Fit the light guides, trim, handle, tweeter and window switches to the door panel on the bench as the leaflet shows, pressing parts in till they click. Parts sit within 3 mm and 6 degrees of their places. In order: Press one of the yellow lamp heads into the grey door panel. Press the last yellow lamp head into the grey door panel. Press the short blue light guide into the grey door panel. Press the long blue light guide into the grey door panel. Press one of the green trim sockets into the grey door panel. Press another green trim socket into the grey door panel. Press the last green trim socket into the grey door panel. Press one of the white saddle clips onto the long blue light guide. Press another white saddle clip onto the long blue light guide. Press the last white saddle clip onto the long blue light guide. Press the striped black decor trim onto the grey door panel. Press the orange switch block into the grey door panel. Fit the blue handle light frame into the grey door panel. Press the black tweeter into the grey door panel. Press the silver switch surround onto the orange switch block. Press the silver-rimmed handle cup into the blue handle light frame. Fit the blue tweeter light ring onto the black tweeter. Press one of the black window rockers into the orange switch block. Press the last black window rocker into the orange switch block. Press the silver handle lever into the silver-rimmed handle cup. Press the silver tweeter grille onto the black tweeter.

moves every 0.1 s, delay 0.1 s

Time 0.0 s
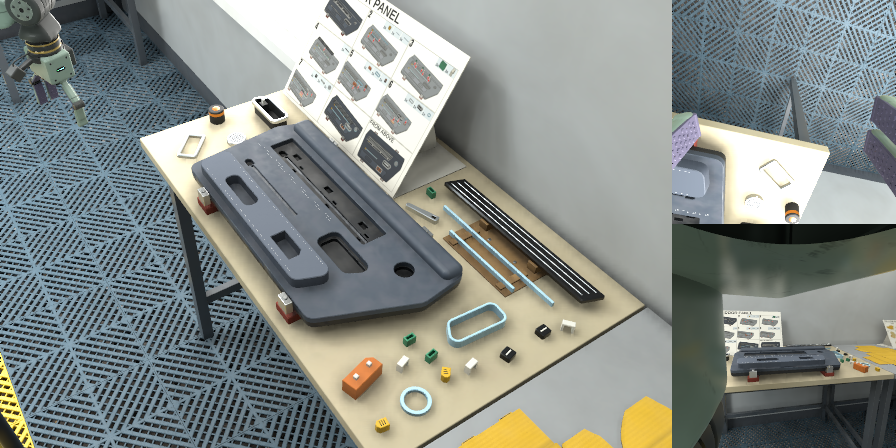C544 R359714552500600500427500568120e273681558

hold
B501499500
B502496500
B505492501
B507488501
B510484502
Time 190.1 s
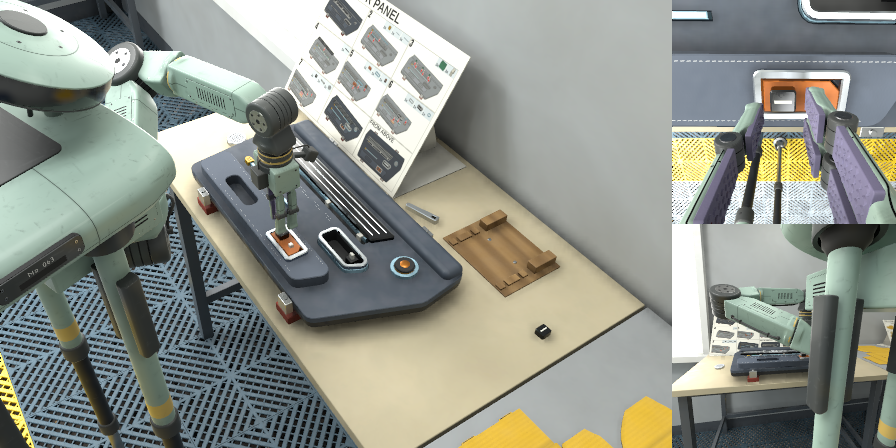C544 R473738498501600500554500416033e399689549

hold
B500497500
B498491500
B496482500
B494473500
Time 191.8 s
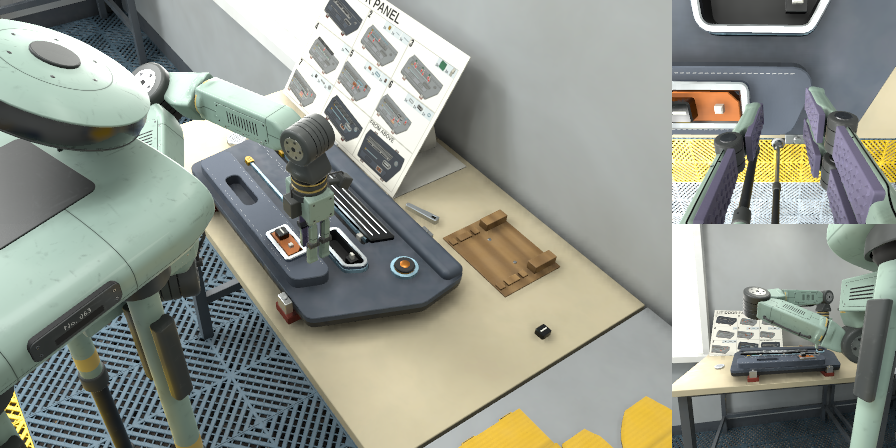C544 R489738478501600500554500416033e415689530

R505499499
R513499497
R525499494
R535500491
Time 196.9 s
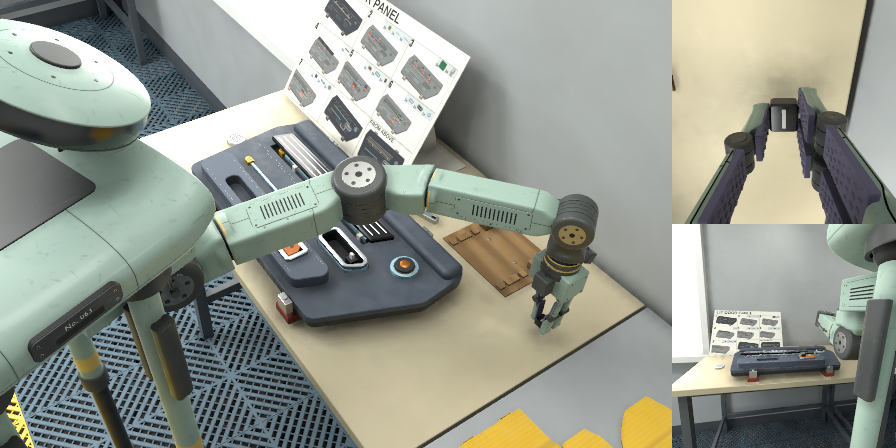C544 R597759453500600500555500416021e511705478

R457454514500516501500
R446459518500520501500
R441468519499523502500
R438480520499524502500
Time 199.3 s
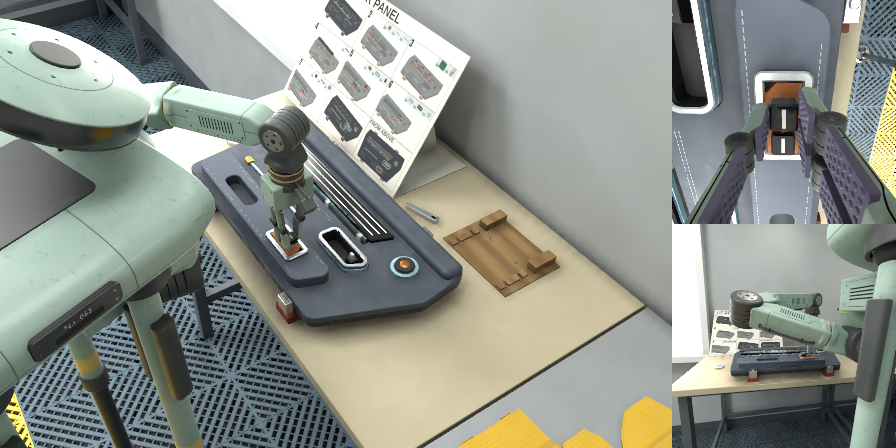C544 R478743490500600500416500446021e396696527

hold
R500503500500501500500
R501505500
R501506500
R500506500
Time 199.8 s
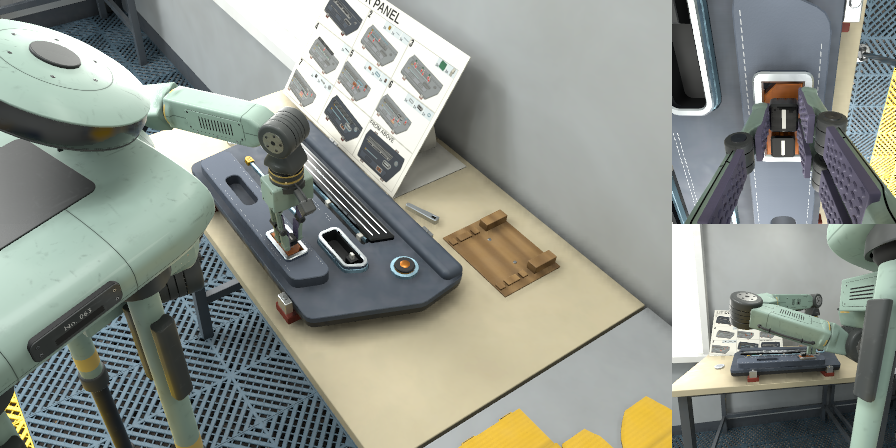C544 R478744490500600500415500447021e397696527

R500507500
R500508500
R500508500
R500510500
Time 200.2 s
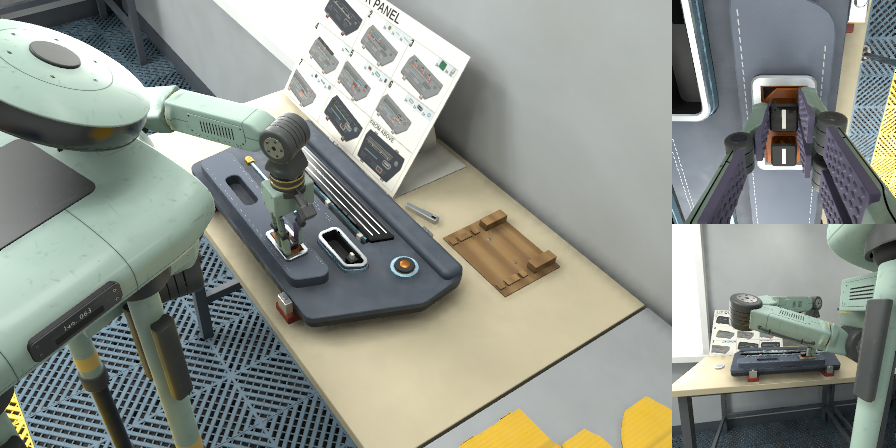C544 R478746490500600500415500447021e396698528

R500510500
R500508500
R500503500
R500498500
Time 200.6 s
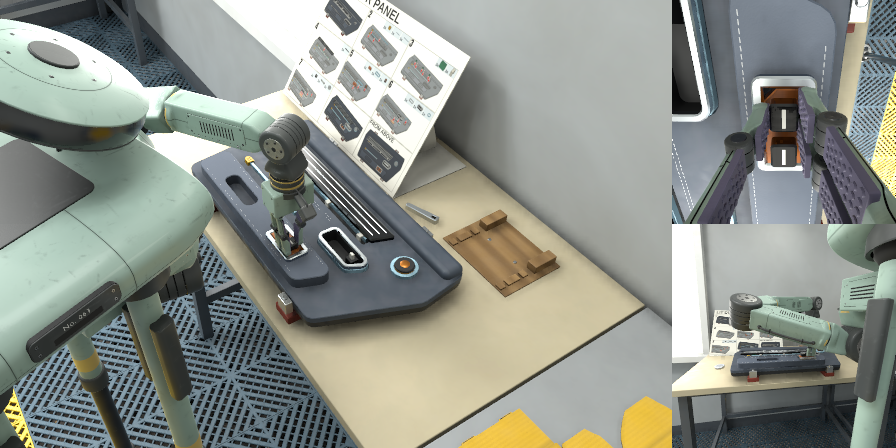C544 R478747490500600500415500447021e397698528

R500497500
hold
hold
R500497500499500500510
R500497500499500500509
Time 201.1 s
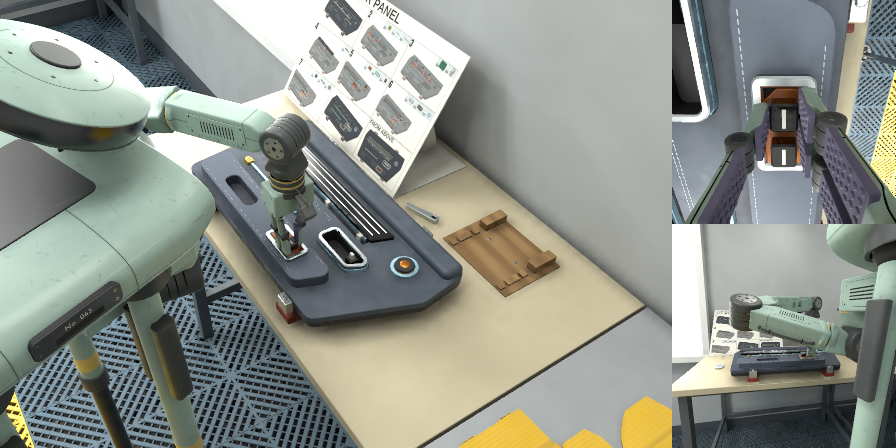C544 R478747490500600500415500447021e396698528

hold
hold
hold
hold
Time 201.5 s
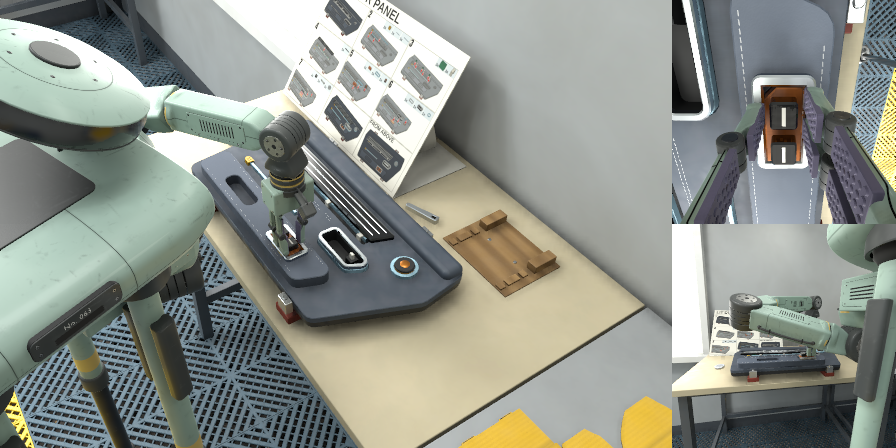C544 R478746490500600499415499447031e396698528

R500496500
R500489500
R500486500501500500497
R500488500
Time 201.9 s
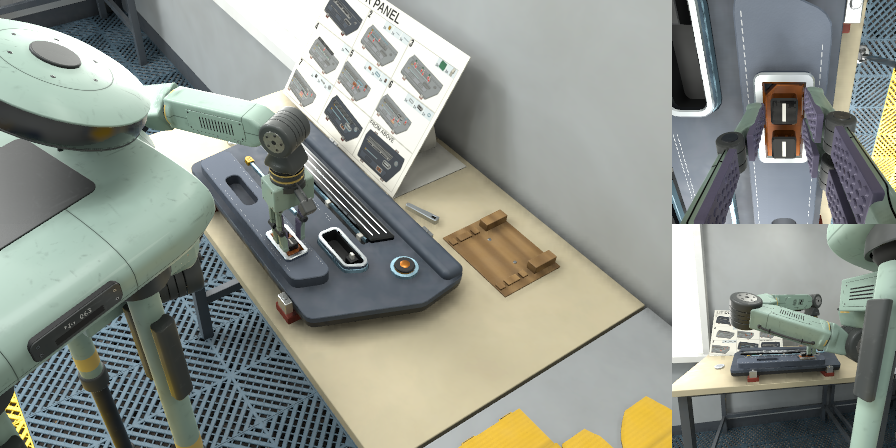C544 R478743490500600499415500447031e396697527

R504492502500500500500
R511497506499499500500
R521500512500497500500
R532500518500496500500
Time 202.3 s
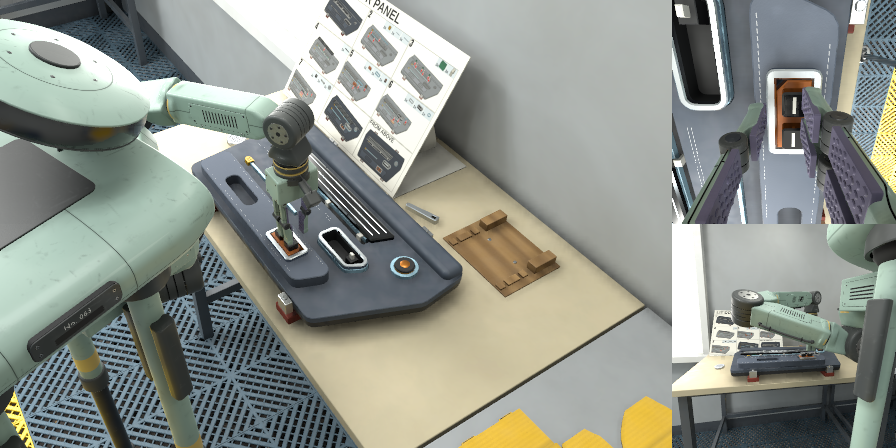C544 R481740492500600499416500446028e398695527

R541500523500496500500
R547500527500495500500
R551500530501494499500
R552500530501494499500
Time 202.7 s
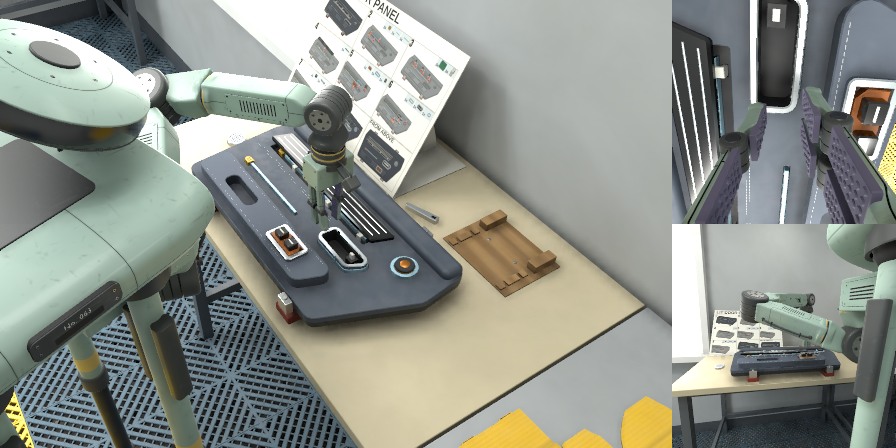C544 R499740503499600499420499440028e412693530

R552500530501495499500
R553500530501495499500
R552501529501494499500
R552501529501494499500
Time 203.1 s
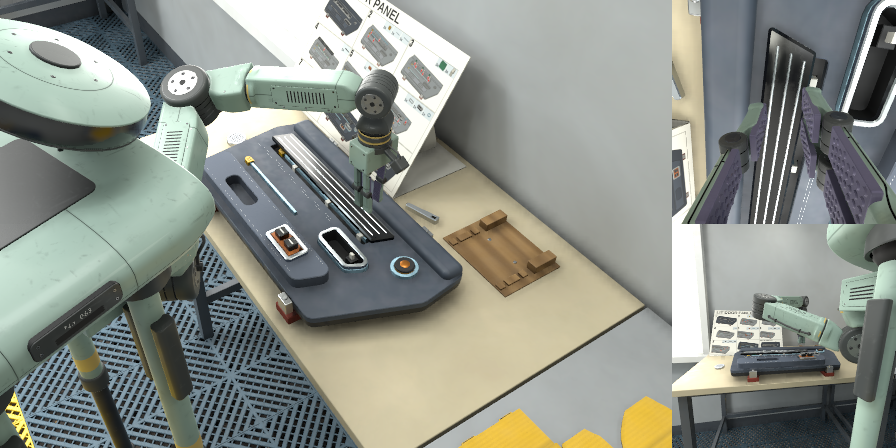C544 R521740516499600499425499434028e431692532

R551505529501494499500
R550512529501494499500
R545522526501495499500
R537532521501496499500
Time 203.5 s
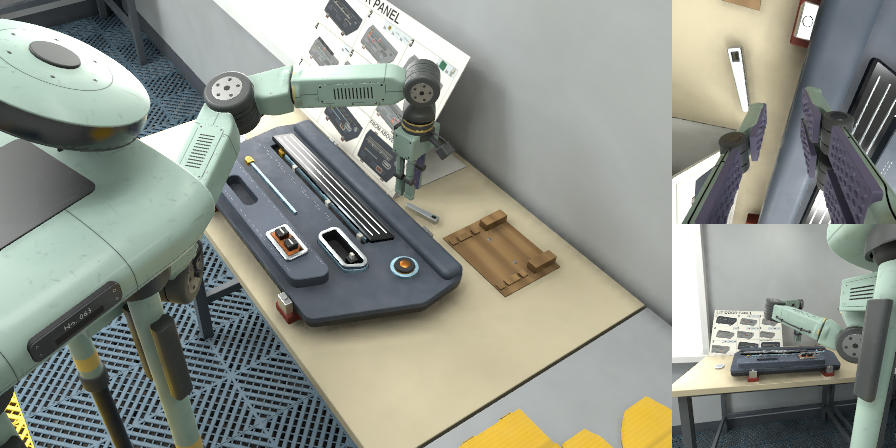C544 R542744528499600499431498427028e451694529

R526536515
R516536509501499498500
R507529504
R502520501
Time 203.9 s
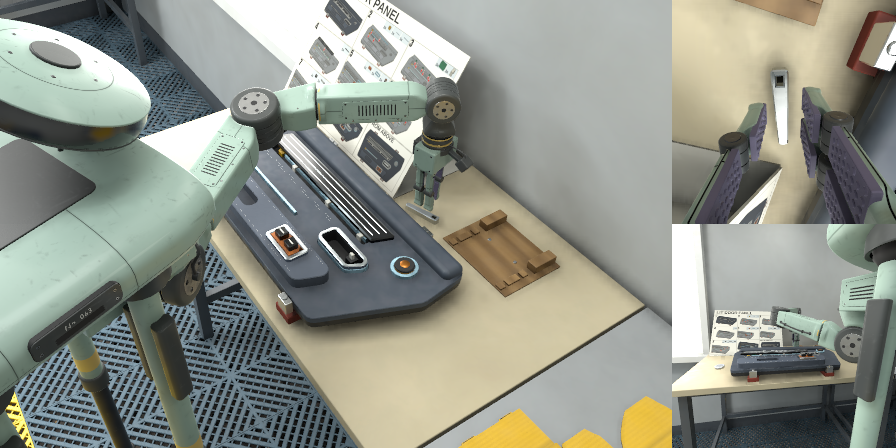C544 R552758534500600499434499425028e462702527

R500511500
hold
hold
hold
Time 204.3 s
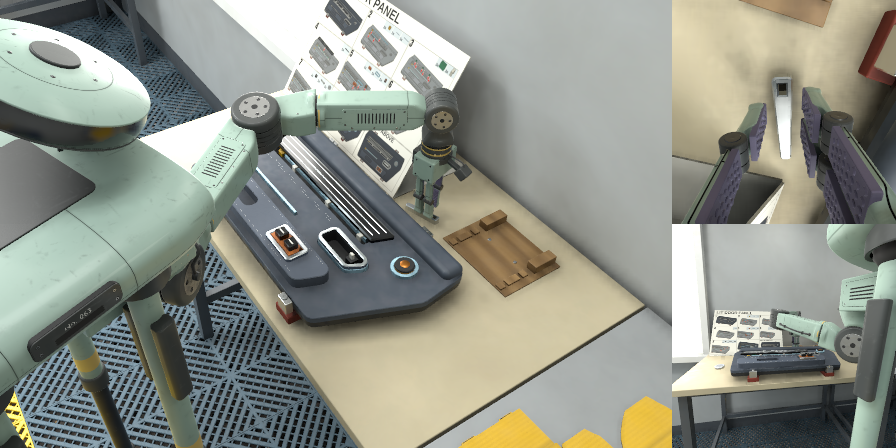C544 R552762534500600500434500425028e462704528

R500504500500499500500
R500508501501499501500
R500511501
R501511500
R500509500
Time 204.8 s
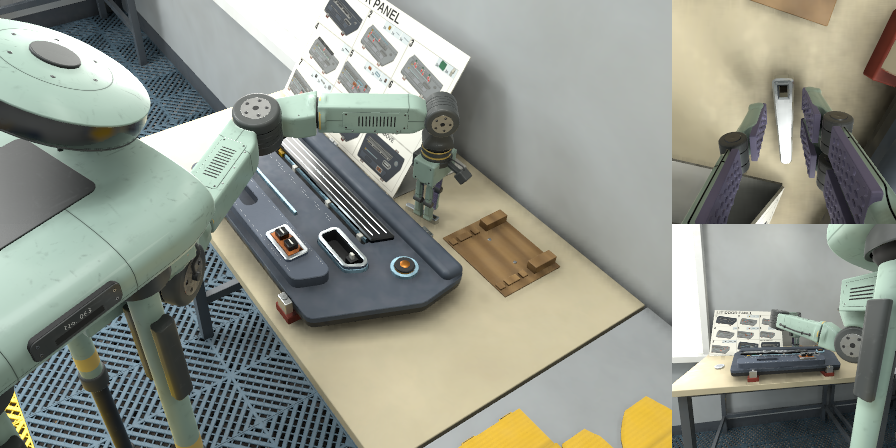C544 R552765534500600500434500425028e462705528

R500506500500500500480
hold
R500501500
hold
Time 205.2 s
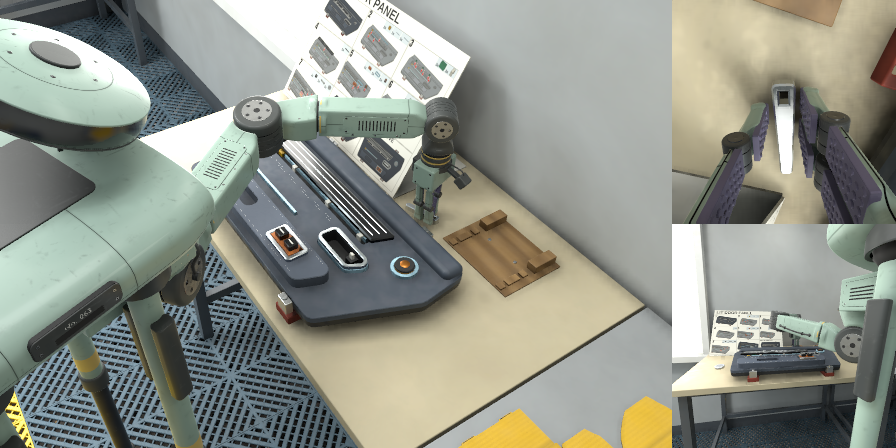C544 R552768534500600500434500425021e462707528

hold
hold
R500499500
R500492500
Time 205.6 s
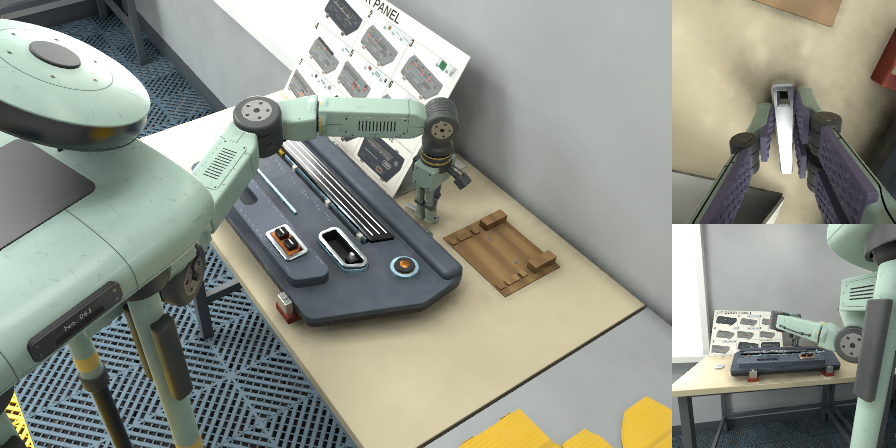C544 R552768534500600500434500425016e462707528

R499483500
R497470498
R495460495500501500500
R487455488500503500500
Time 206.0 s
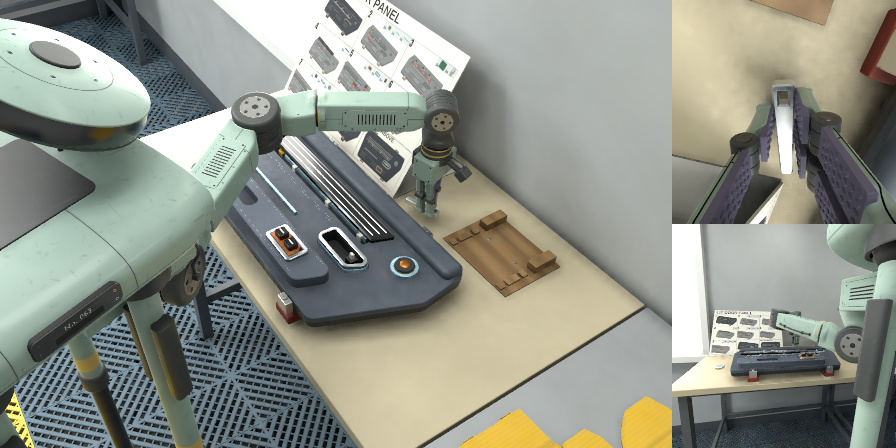C544 R552761534500600500434500425016e462703528

R479457480500504500500
R469468471499506500500
R462480465499508501500
R458491462499509501500
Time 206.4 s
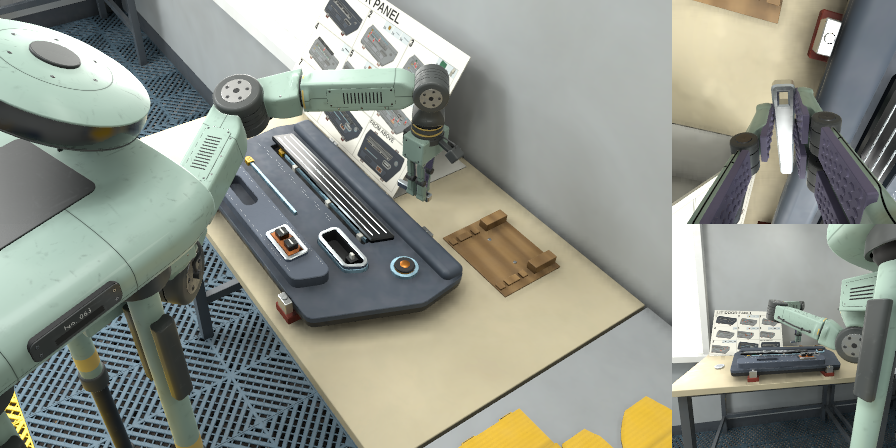C544 R543744525501600501430501429016e453694529

R457497460499509501500
R456500459499509501500
R456501460499509501500
R457501460498508501500
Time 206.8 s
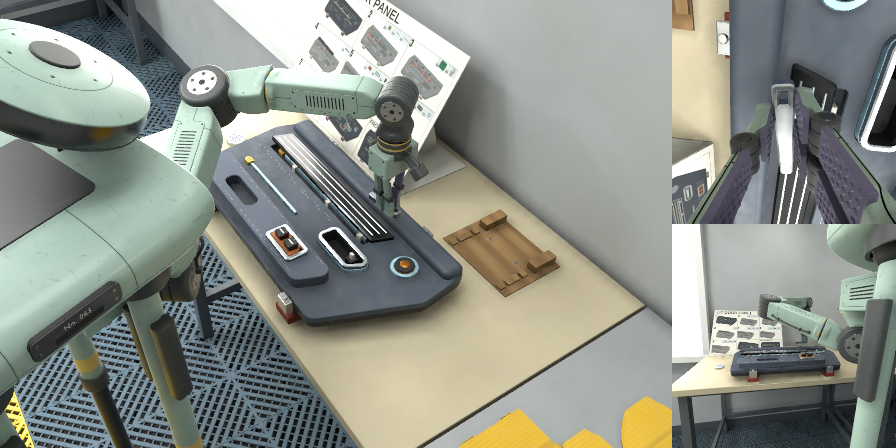C544 R526741509501600501421501439016e438691531

R462501464498507501500
R469506471499506501500
R478510480499505501500
R487512487
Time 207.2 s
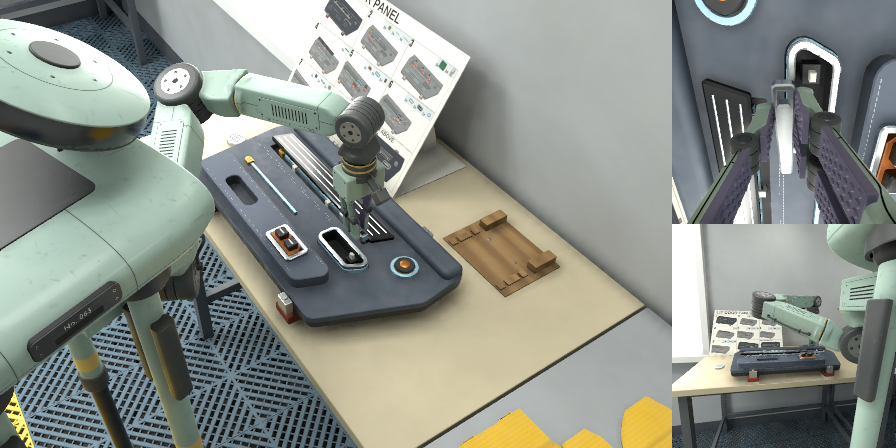C544 R510742494501600501415501447016e428691531

R494511494
R499507498
hold
R500500500500501500500
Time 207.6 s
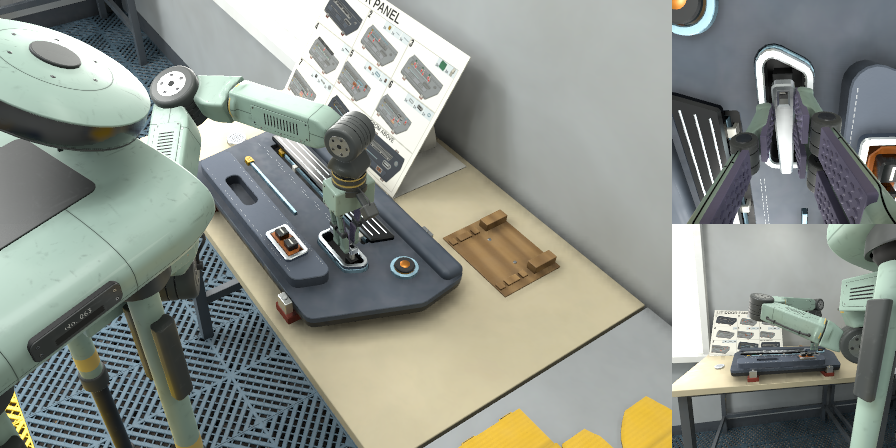C544 R506746491500600500414500449016e426692532

hold
hold
R500503500
R500505500
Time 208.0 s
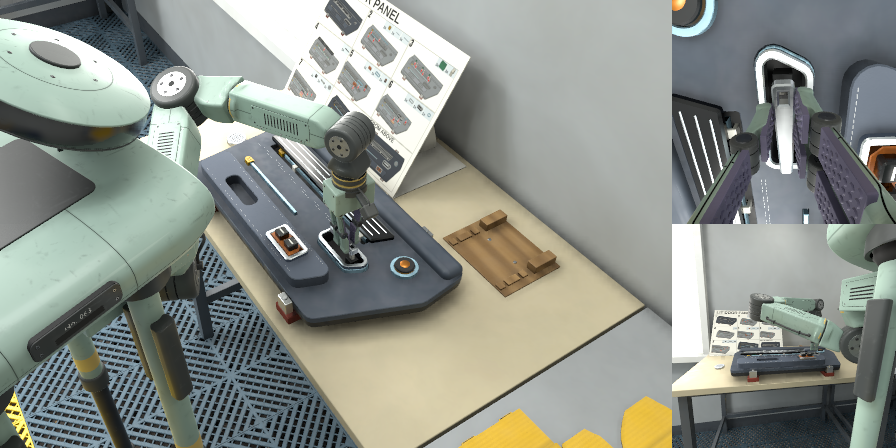C544 R506746491500600500413500450016e426693532

R500506500
R501506500
R501508500
R500511500
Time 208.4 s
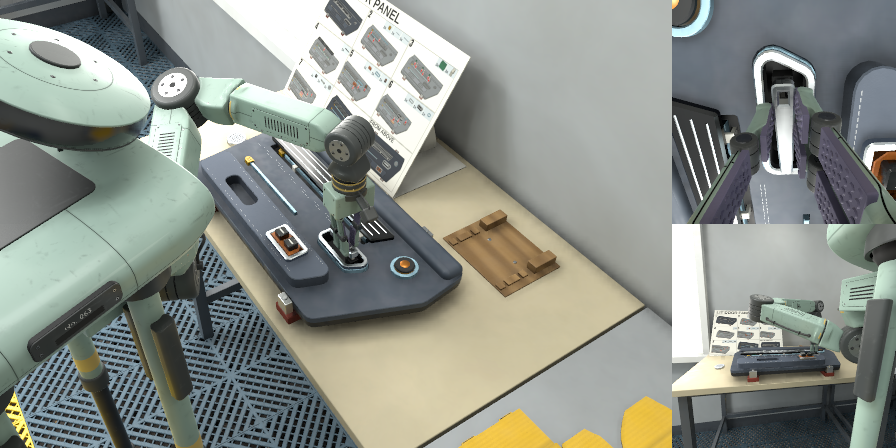C544 R506749491500600500413500450016e426694532

R499512500
R500511500
R500511500
R500510500
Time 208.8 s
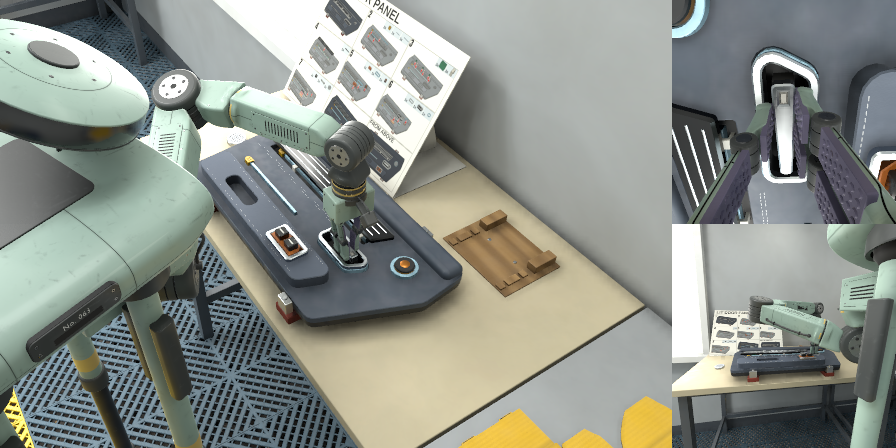C544 R506751491500600500413500450016e426695533

R500505500
R500499500
R500498500
hold
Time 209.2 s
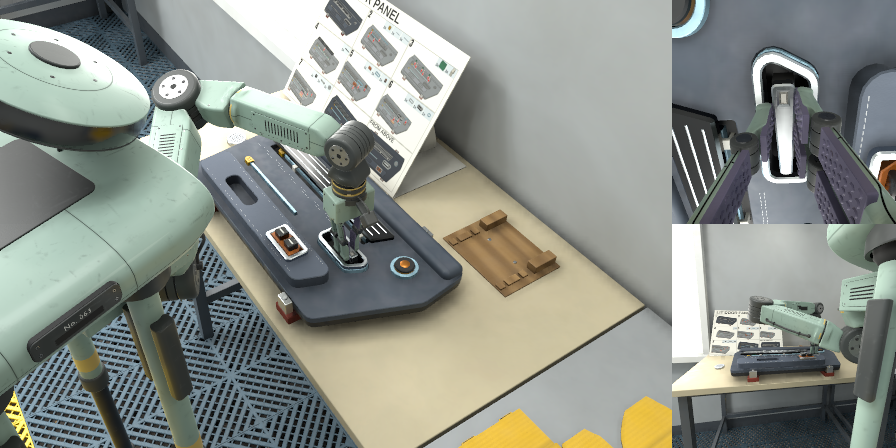C544 R506751491500600500413500450016e426695532

R500498500500500500500
hold
hold
R500498500500500500510
R500498500500500500509
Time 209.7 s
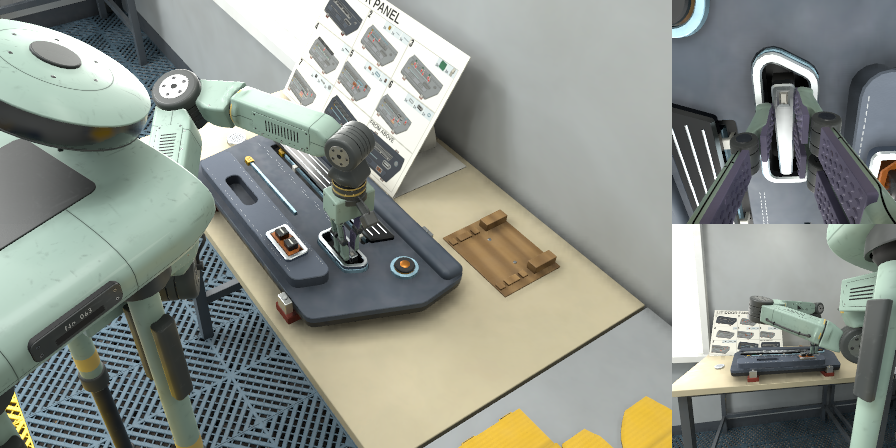C544 R506751491500600500413500450016e426695532

hold
hold
hold
hold
R500497500
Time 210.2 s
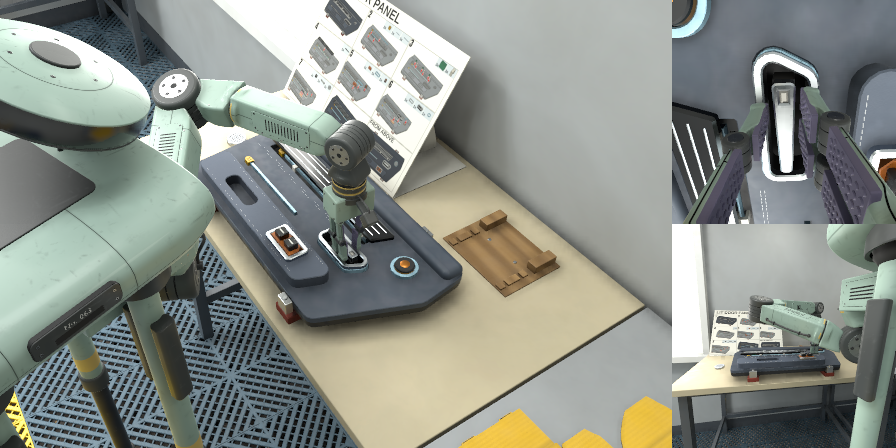C544 R506751491500600500413500450025e426694532

R500490500
R499487501500500500537
R498488502
R496493507
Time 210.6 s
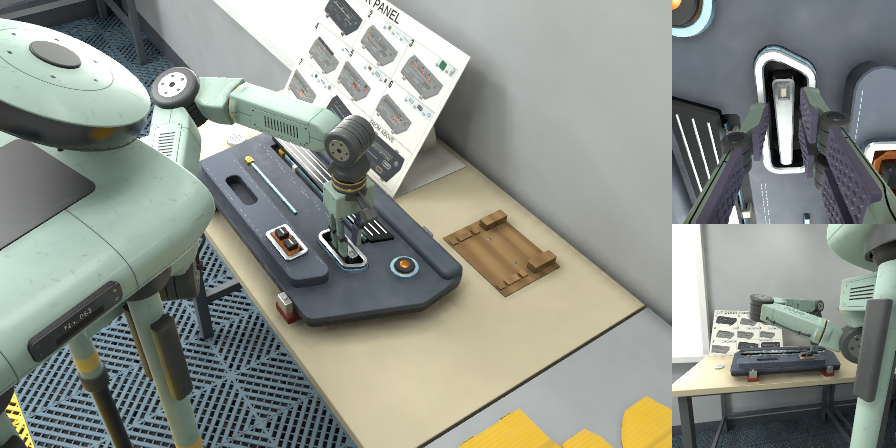C544 R506747491500600500413500450025e426693532

R491498516
R484500527
R477500539500499500500
R472500547
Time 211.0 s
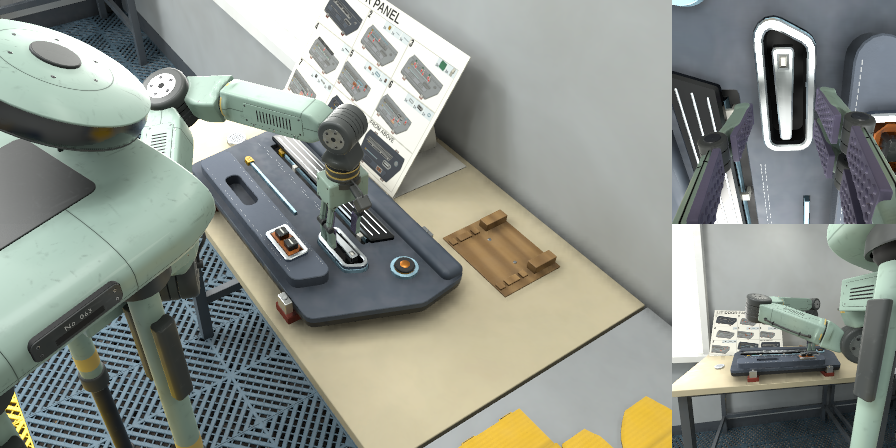C544 R502746497500600500413500450053e419694532

R469500551
R468500554
R469501553501499501500e463499488
R469501553e467493486
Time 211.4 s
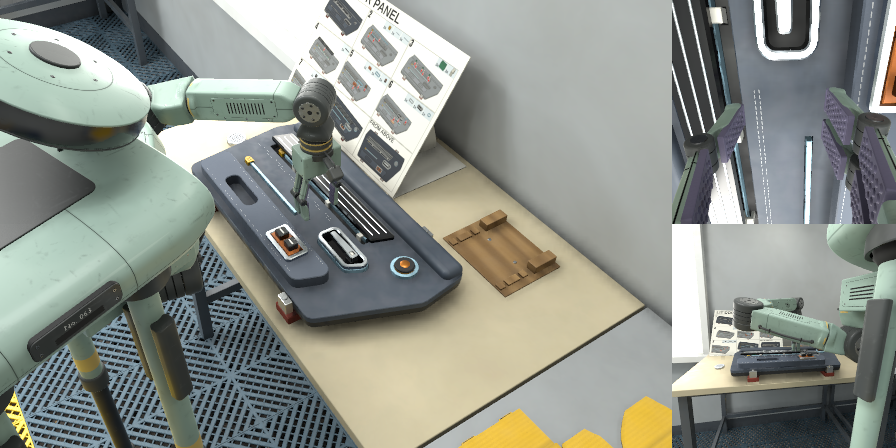C544 R489745519501600500414500449062e400700529

R468499553e472499488
R468500554500499500500e477506491
R468500555
R468500555e486501493
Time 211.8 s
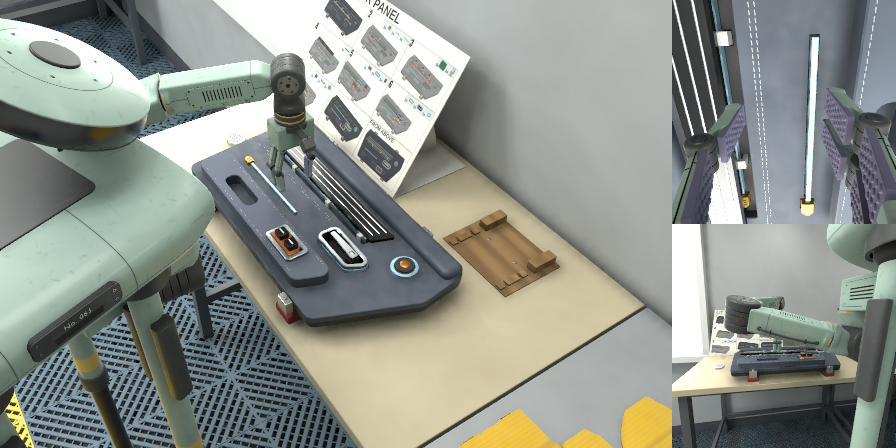C544 R476745541500600499414500448062e388700524

R468500554e489489491
R469500553501499501500e494490494
R468500555
R469502554501499500500
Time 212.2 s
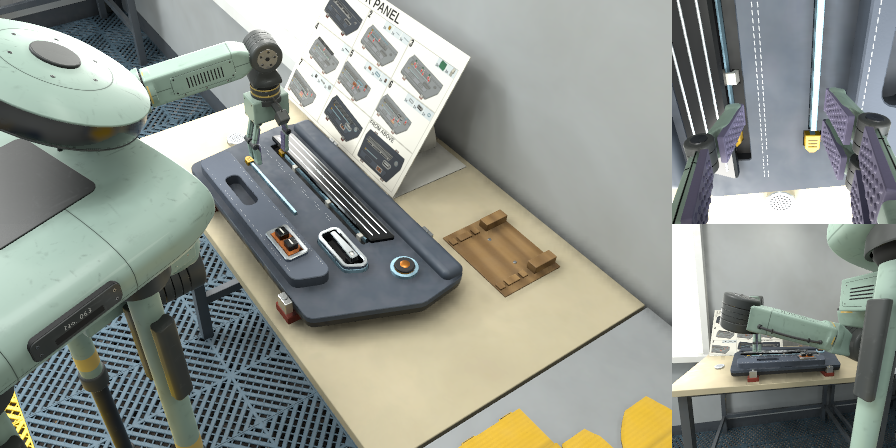C544 R461745564500600499415500448062e383698521

R469504554
R469511553
R470520552
R474528547
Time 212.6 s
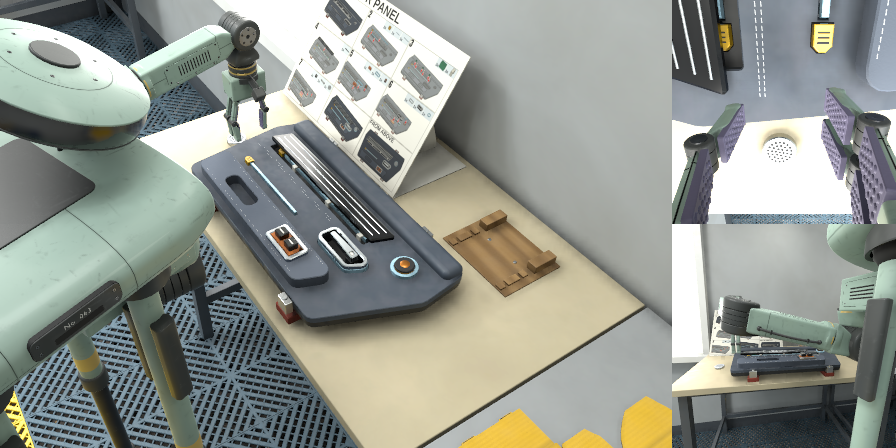C544 R447747587500600499415500447062e385701523

R479532538502499500500
R486529527
R492520516
R498511507501500501500
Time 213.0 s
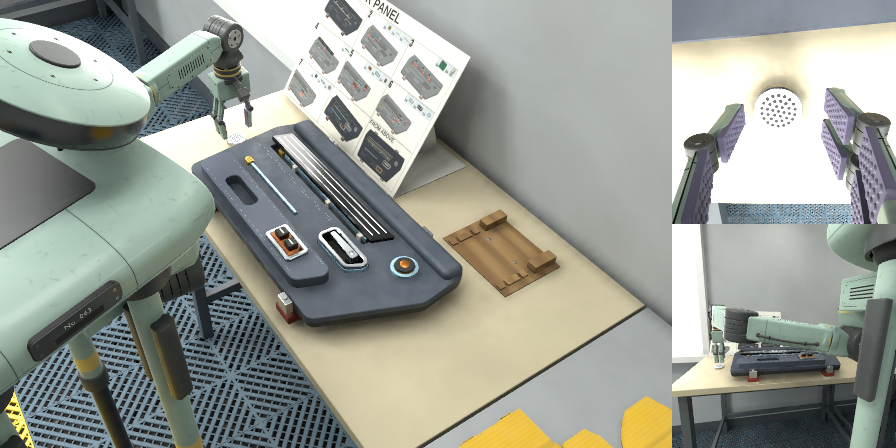C544 R437760603501600499416500446062e390708527

hold
R501501501
hold
R501500500
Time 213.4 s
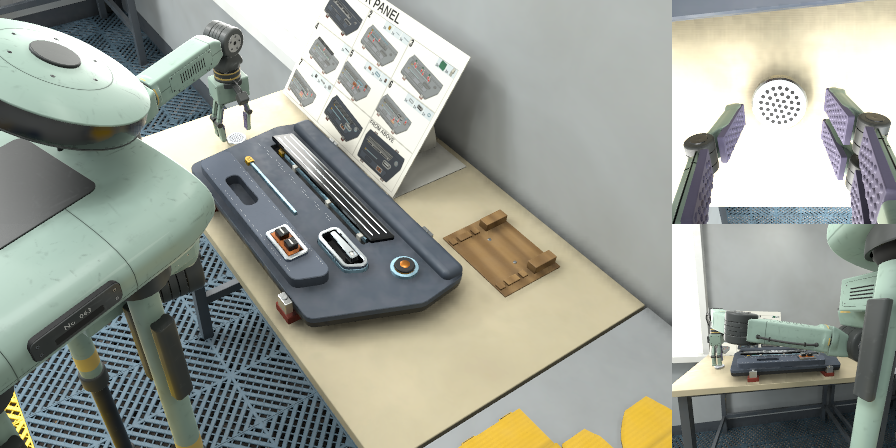C544 R437763605500600500416500446062e391709528

hold
hold
R501504501
R503509501
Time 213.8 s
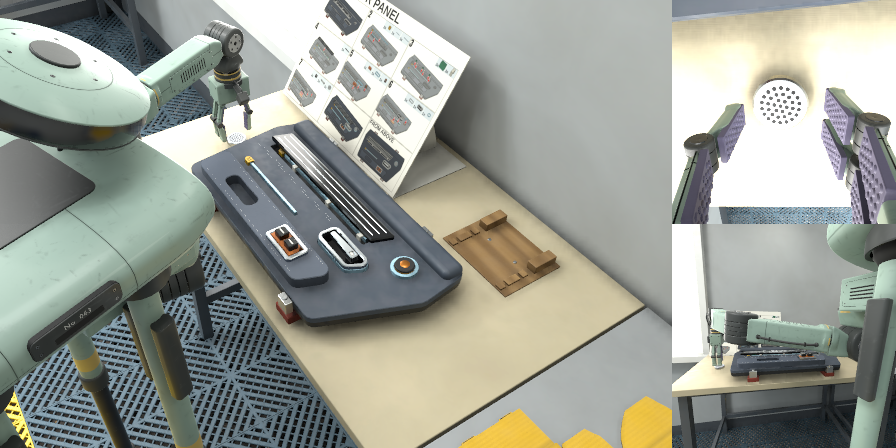C544 R437763605500600500416500446062e391709528

R503512501
R502512500
R500510500
R500506500500500500477
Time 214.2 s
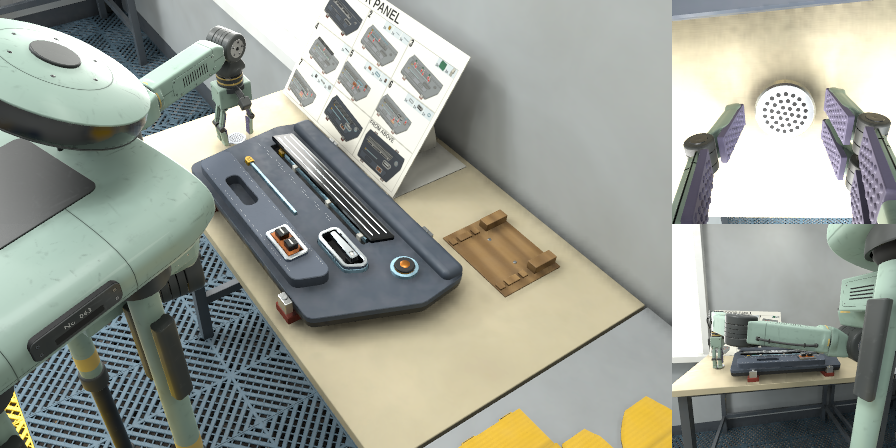C544 R438767606500600500416500446062e392711528

hold
R500501500
hold
hold
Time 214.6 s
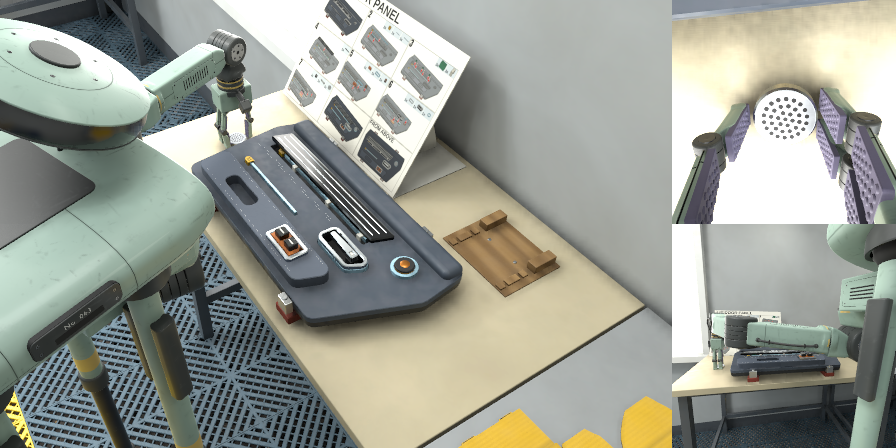C544 R438768606500600500416500446050e391712528

hold
hold
hold
R500499500
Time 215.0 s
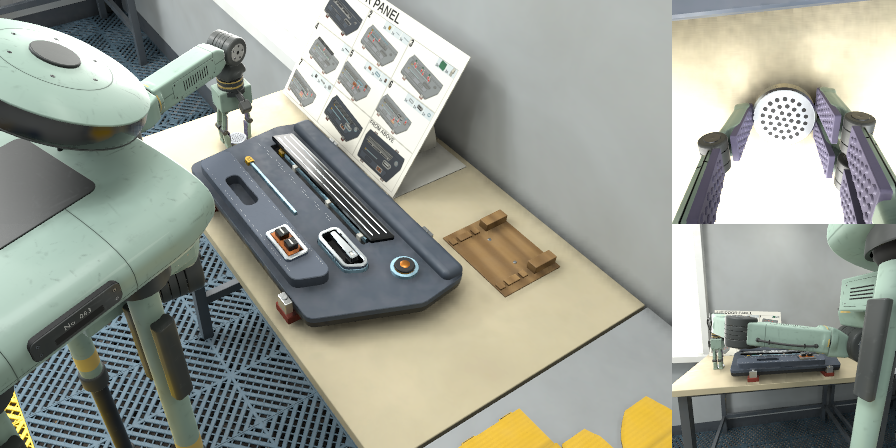C544 R438768606500600500416500446048e391712528

R500492500
R501483498
R506470492
R512460485
